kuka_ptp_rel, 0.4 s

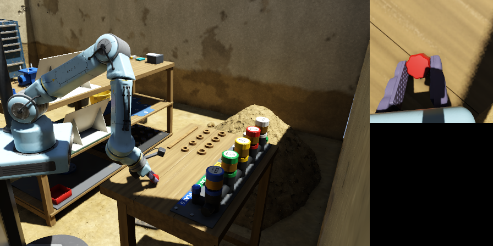R joints 17 53 -33 120 -50 -60 -129, 493 -283 32, 59 4 -80, 7 -100 1, 31. Torso joints 583. Base. Camera 341 -1201 674, 25 88 -41, 97 -26 3

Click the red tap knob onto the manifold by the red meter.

PTP_REL {A1 -8.46, A2 -8.79, A3 -1.99, A4 -2.18, A5 -9.79, A6 14.74, A7 15.84}
GRIP(22.4)
